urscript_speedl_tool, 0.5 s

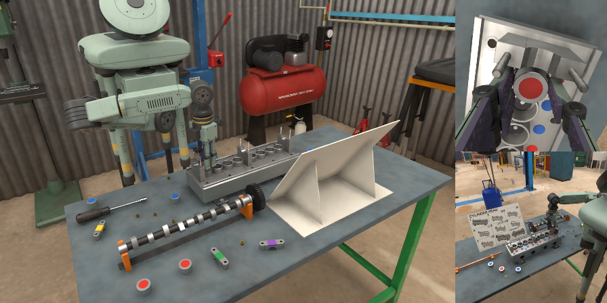R -93 522 920, 0 100 0, -70 0 71, 33. Base. Camera 652, -1 47 88, 100 3 0

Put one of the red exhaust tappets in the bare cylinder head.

speedl(in_tool([-0.001, 0.000, 0.025, 0.00, 0.00, 0.00]), a=5)
rq_move(191)
set_base([0.000, 0.000, 0.000])
